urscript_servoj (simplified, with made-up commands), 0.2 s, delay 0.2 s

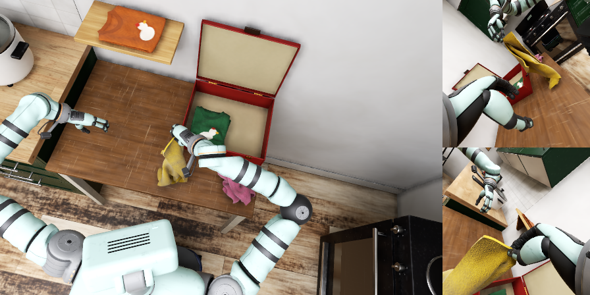R joints 106 54 -62 110 95 -60 53, 493 40 1162, 22 28 -94, 55 75 35, 0, tips 16 38 102, 17 46 105, 4 45 104. L joints 64 96 -46 95 164 -79 -38, 484 332 1060, 7 -20 -98, -32 92 -21, 52, tips 12 -7 105, 18 -72 105, 3 -72 105. Torso joints 210. Base. Camera 119 -89 2036, 40 -2 -92, 23 -97 12
right: servoj([1.8531, 0.9491, -1.0803, 1.9126, 1.6577, -1.0519, 0.9191])
right: rq_move(255)
right: set_thumb([0.016, 0.038, 0.102])
right: set_index([0.017, 0.046, 0.105])
right: set_middle([0.004, 0.045, 0.104])
left: servoj([1.1173, 1.6692, -0.8026, 1.6510, 2.8584, -1.3712, -0.6580])
left: rq_move(90)
left: set_thumb([0.012, -0.007, 0.105])
left: set_index([0.018, -0.072, 0.105])
left: set_middle([0.003, -0.072, 0.105])
set_torso([0.210])
set_base([0.000, 0.000, 0.0000])

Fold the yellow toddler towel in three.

right: servoj([1.9799, 0.8972, -1.0880, 1.8295, 1.6141, -1.0868, 1.0696])
right: set_thumb([0.017, 0.061, 0.089])
right: set_index([0.016, 0.028, 0.096])
right: set_middle([0.004, 0.039, 0.101])
left: servoj([0.9081, 1.5842, -0.5225, 1.5942, 2.8615, -1.4865, -0.6366])
left: set_middle([0.003, -0.072, 0.106])
set_torso([0.211])
set_base([0.000, 0.000, 0.0001])
